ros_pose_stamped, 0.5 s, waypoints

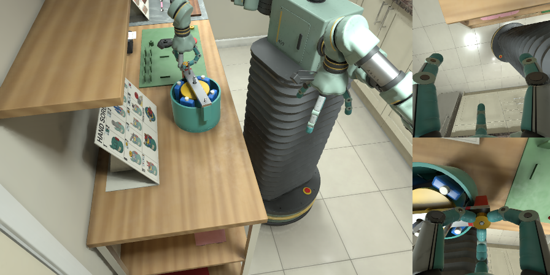R 443 -222 1054, 0 0 -100, -67 -74 0, 23, tips 0 -19 131, 18 10 131, -17 10 131. L 276 346 1188, 0 0 -100, 1 -100 0, 142, tips 0 82 147, 71 -41 147, -71 -41 147. Base. Camera 838 748 1780, -29 -59 -75, -88 47 -3
right_pose: {position: {x: 0.4428, y: -0.2217, z: 1.0536}, orientation: {x: 0.933, y: -0.360, z: -0.001, w: 0.000}}
right_gripper: {position: 0.0231}
right_thumb: {thumb_x: 0.0000, thumb_y: -0.0187, thumb_z: 0.1309}
right_index: {index_x: 0.0181, index_y: 0.0097, index_z: 0.1308}
right_middle: {middle_x: -0.0165, middle_y: 0.0104, middle_z: 0.1308}
left_pose: {position: {x: 0.2761, y: 0.3462, z: 1.1882}, orientation: {x: 1.000, y: 0.003, z: -0.002, w: 0.001}}
left_gripper: {position: 0.1421}
left_thumb: {thumb_x: 0.0000, thumb_y: 0.0821, thumb_z: 0.1468}
left_index: {index_x: 0.0711, index_y: -0.0412, index_z: 0.1465}
left_middle: {middle_x: -0.0713, middle_y: -0.0411, middle_z: 0.1467}
base: {forward: 0.0000, left: 0.0000, turn_left: 0.000}

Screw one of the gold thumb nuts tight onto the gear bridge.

right_pose: {position: {x: 0.4436, y: -0.2216, z: 1.0539}, orientation: {x: 0.627, y: -0.779, z: -0.001, w: 0.000}}
right_gripper: {position: 0.0073}
right_thumb: {thumb_x: 0.0000, thumb_y: -0.0104, thumb_z: 0.1263}
right_index: {index_x: 0.0058, index_y: 0.0037, index_z: 0.1234}
right_middle: {middle_x: -0.0060, middle_y: 0.0031, middle_z: 0.1234}
left_pose: {position: {x: 0.2762, y: 0.3462, z: 1.1883}, orientation: {x: 1.000, y: 0.003, z: -0.001, w: 0.000}}
left_thumb: {thumb_x: 0.0000, thumb_y: 0.0822, thumb_z: 0.1470}
left_index: {index_x: 0.0711, index_y: -0.0411, index_z: 0.1466}
left_middle: {middle_x: -0.0712, middle_y: -0.0410, middle_z: 0.1468}
base: {forward: 0.0000, left: -0.0001, turn_left: 0.000}
